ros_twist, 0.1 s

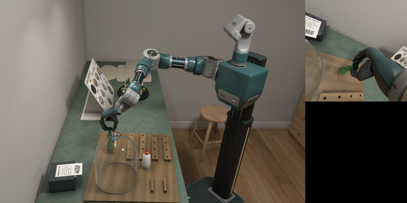R 665 -270 161, -1 0 -100, 59 -81 0, 25, tips 15 26 124, 24 66 125, 6 67 125, -10 40 63, -21 40 57. Base. Camera 1236 729 965, -57 -67 -49, -78 62 6

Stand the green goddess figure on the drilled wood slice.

twist: {linear: {x: -0.069, y: 0.000, z: 0.192}, angular: {x: 0.00, y: 0.00, z: 0.00}}
gripper: {position: 0.010}
thumb: {thumb_x: 0.000, thumb_y: 0.017, thumb_z: -0.001}
index: {index_x: 0.000, index_y: 0.000, index_z: 0.000}
middle: {middle_x: 0.000, middle_y: 0.000, middle_z: 0.000}
ring: {ring_x: 0.000, ring_y: 0.000, ring_z: 0.000}
little: {little_x: -0.002, little_y: 0.006, little_z: -0.012}
cmd_vel: {linear: {x: 0.000, y: 0.000}, angular: {z: 0.00}}
